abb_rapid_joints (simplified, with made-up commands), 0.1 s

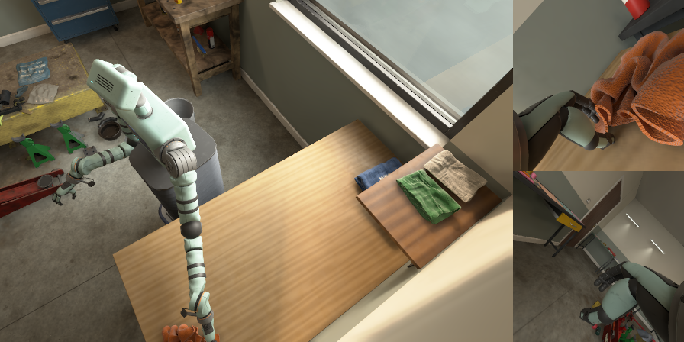R joints 6 -4 -6 115 8 -68 25, 495 -168 100, 38 0 -93, 93 0 38, 43, tips 13 12 105, 18 67 105, 3 67 105. L joints 25 27 61 58 -4 -50 29, 379 750 18, 8 21 -97, -37 -90 -22, 30, tips 13 -18 105, 18 -61 105, 3 -60 105. Torso joints 303. Base. Camera 231 814 1342, -36 -32 -88, -71 71 3
T_ROB_R: MoveAbsJ [6.2,-4.3,-6.2,114.7,8.0,-68.2,25.3], v10, fine, tool0;
T_ROB_R: g_MoveTo 42.8;
T_ROB_R: Set_thumb [12.5,11.5,104.5];
T_ROB_R: Set_index [17.8,67.1,105.5];
T_ROB_R: Set_middle [3.5,66.7,105.1];
T_ROB_L: MoveAbsJ [25.1,27.0,61.4,58.4,-3.7,-50.3,28.6], v10, fine, tool0;
T_ROB_L: g_MoveTo 30.0;
T_ROB_L: Set_thumb [12.9,-17.9,104.9];
T_ROB_L: Set_index [17.6,-60.5,105.3];
T_ROB_L: Set_middle [3.5,-60.4,105.1];
Set_torso [302.9];
Set_base [0.0,0.0,0.0];

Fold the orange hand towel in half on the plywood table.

T_ROB_R: Set_thumb [12.6,11.2,104.8];
T_ROB_R: Set_middle [3.5,67.0,105.0];
T_ROB_L: MoveAbsJ [25.2,27.3,61.3,57.7,-3.9,-49.9,28.7], v30, fine, tool0;
T_ROB_L: g_MoveTo 25.9;
T_ROB_L: Set_thumb [12.9,-21.9,104.9];
T_ROB_L: Set_index [17.6,-57.5,105.3];
T_ROB_L: Set_middle [3.5,-57.4,105.1];
Set_base [0.3,0.0,0.0];
